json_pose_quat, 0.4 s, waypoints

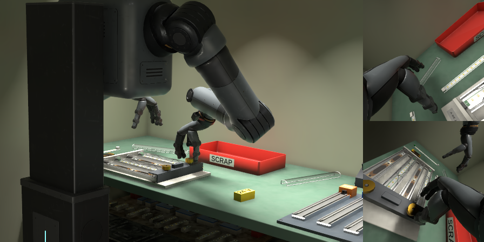R 454 85 923, 0 0 -100, 9 100 0, 48, tips 17 12 124, 26 76 125, 6 76 125, -13 40 67. L 540 362 986, 1 -1 -100, -100 10 -1, 96, tips 17 13 122, 29 -106 123, 6 -107 125, -18 -107 121. Base. Camera -889 -1035 1331, 75 64 -16, 65 -76 2
{"right": {"position": [0.454, 0.085, 0.923], "rotation": [0.001, -0.046, -0.999, 0.000], "gripper": 0.048, "thumb": [0.017, 0.012, 0.124], "index": [0.026, 0.076, 0.125], "middle": [0.006, 0.076, 0.125], "ring": [-0.013, 0.040, 0.067]}, "left": {"position": [0.540, 0.362, 0.986], "rotation": [0.000, 0.671, -0.741, 0.005], "gripper": 0.096, "thumb": [0.017, 0.013, 0.122], "index": [0.029, -0.106, 0.123], "middle": [0.006, -0.107, 0.125], "ring": [-0.018, -0.107, 0.121]}, "base": [0.000, 0.000, 0.000]}

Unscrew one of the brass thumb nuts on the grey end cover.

{"right": {"position": [0.427, 0.099, 0.923], "rotation": [0.001, -0.047, -0.999, 0.000], "gripper": 0.041, "thumb": [0.017, 0.018, 0.124], "index": [0.026, 0.075, 0.125]}, "base": [0.000, 0.000, 0.001]}
